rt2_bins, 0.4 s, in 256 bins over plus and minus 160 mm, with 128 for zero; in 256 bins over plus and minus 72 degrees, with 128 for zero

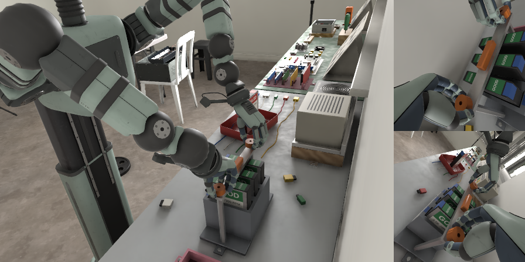R 506 -113 185, -2 0 -100, 12 99 0, 23, tips 12 21 105, 18 56 105, 3 57 105, -11 51 102. L 508 88 186, -1 1 -100, -92 38 2, 21, tips 12 -23 104, 18 -56 105, 3 -57 105, -10 -52 102. Base. Camera 758 -570 650, -46 73 -51, 87 48 -11

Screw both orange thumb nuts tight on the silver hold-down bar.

0 129 129 128 127 128 47 231 129 129 127 128 128 128 128 128 128 128 128 128 128 128 128 127 127 47 233 127 137 132 128 123 130 128 125 129 128 128 128 128 128 128
